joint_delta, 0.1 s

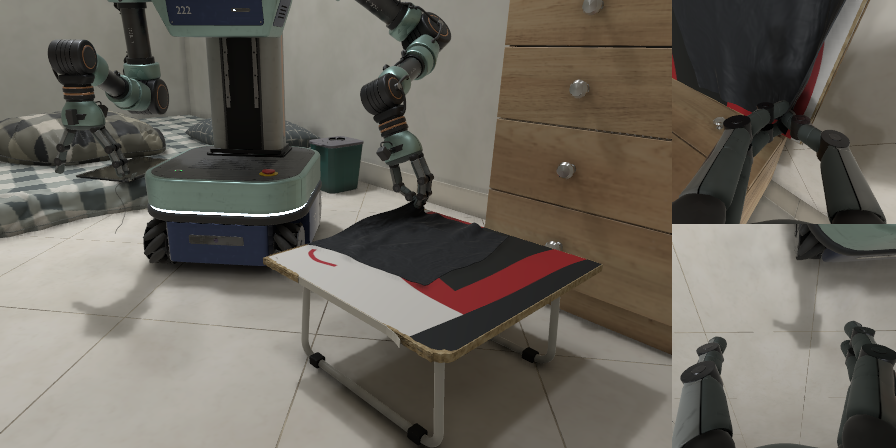R joints -13 0 128 0 -115 -90, 328 -238 297, 0 0 -100, 0 100 0, 126, tips 0 -75 146, 12 74 147, -12 74 147. L joints -36 54 118 18 -72 89, 311 485 247, 20 37 -91, -49 -77 -42, 0, tips 0 5 146, 12 -2 147, -12 -1 146. Torso joints 194. Camera 1352 424 559, -94 -10 -34, -11 99 0

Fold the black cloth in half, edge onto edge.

L542582447647506464500t500474484i500521488m500519489
